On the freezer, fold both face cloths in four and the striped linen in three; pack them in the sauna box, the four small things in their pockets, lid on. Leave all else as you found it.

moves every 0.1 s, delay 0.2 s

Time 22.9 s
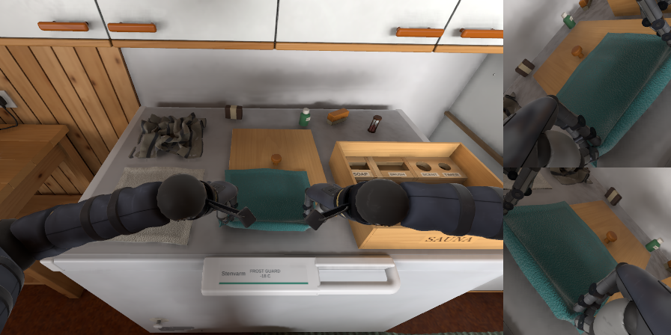C546 R536621326499600500467500595000t515539625i524552626m507553625r490543556l478542551e627563281 L484621327500600500464500407000t514461625i524448626m506448625r490457556l478458551e401591293 E500545

hold
hold
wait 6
Rt507545472i492474487m497477486
hold
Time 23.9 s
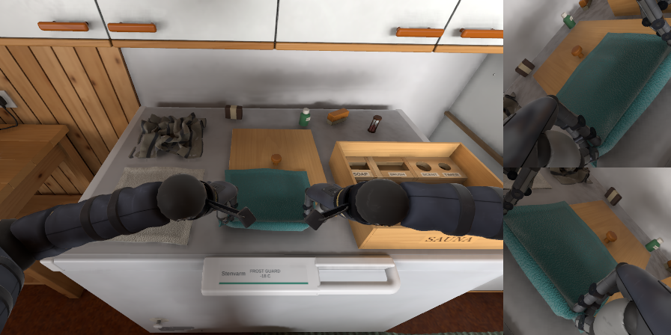C546 R536621326499600500467500595000t515539625i524552626m507554625r490543556l478542551e627563281 L484621327500600500464500407000t514461625i524448626m506448625r490457556l478458551e401591293 E500545

R503501501
R503494506499501499500t507546472 L501493506499500501500
R504485513498501499500i492475487 L501484514498501501500
R504477524496501500500 L501476526496501500500
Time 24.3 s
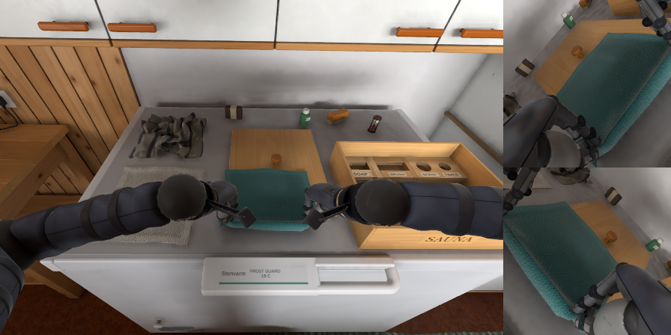C546 R536621326499600500467500595000t514538625i524551626m507553626r490543556l478542551e627563281 L484621327500600500464500407000t514461625i524448626m506448625r490457556l478458551e401591293 E500545

R504473534494501500500e480479527 L501472537494501500500
R504479544492501500500 L501479546492501501500
R504491550491501500500 L501491552491501501500
R503507551491500500500 L501506552492500500500
